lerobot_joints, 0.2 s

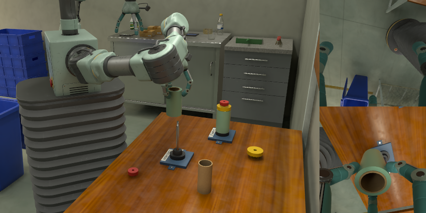R joints 114 67 -90 131 -112 124 -68, 337 -304 242, 0 1 -100, 1 -100 -1, 52, tips 0 -34 146, 30 17 146, -30 17 146. L joints -12 135 25 104 -78 104 -96, 382 354 375, 0 0 -100, 0 -100 0, 142, tips 0 82 147, 71 -41 147, -71 -41 147. Torso joints 366. Base. Camera -135 -1364 635, 34 87 -36, 93 -37 -1
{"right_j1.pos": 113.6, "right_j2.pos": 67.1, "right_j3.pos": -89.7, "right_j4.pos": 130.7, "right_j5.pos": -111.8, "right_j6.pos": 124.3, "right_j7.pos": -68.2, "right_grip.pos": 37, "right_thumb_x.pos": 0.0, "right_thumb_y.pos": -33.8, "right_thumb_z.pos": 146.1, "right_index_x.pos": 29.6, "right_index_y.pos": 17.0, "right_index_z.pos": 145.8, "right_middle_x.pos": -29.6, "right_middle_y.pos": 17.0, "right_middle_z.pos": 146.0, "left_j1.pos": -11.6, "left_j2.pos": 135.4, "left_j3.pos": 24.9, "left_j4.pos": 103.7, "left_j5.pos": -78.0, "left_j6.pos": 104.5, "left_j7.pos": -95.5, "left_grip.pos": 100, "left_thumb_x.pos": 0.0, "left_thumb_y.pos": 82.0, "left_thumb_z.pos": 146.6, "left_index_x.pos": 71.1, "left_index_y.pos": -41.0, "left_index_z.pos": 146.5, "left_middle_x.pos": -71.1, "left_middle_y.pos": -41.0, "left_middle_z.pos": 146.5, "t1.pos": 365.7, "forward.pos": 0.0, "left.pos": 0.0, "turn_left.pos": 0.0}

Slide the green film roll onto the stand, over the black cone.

{"right_j1.pos": 120.6, "right_j2.pos": 75.1, "right_j3.pos": -94.0, "right_j4.pos": 127.2, "right_j5.pos": -116.9, "right_j6.pos": 133.3, "right_j7.pos": -87.0, "right_grip.pos": 26, "right_thumb_x.pos": 0.0, "right_thumb_y.pos": -22.1, "right_thumb_z.pos": 142.6, "right_index_x.pos": 15.6, "right_index_y.pos": 8.3, "right_index_z.pos": 140.8, "right_middle_x.pos": -15.5, "right_middle_y.pos": 8.1, "right_middle_z.pos": 141.0, "left_j1.pos": -11.7, "left_j2.pos": 135.5, "left_j3.pos": 24.9, "left_j4.pos": 103.6, "left_j5.pos": -78.0, "left_j6.pos": 104.4, "left_j7.pos": -95.6, "left_grip.pos": 100, "left_thumb_x.pos": 0.0, "left_thumb_y.pos": 82.0, "left_thumb_z.pos": 146.6, "left_index_x.pos": 71.1, "left_index_y.pos": -41.0, "left_index_z.pos": 146.5, "left_middle_x.pos": -71.1, "left_middle_y.pos": -41.0, "left_middle_z.pos": 146.5, "t1.pos": 365.7, "forward.pos": 0.0, "left.pos": 0.0, "turn_left.pos": 0.0}
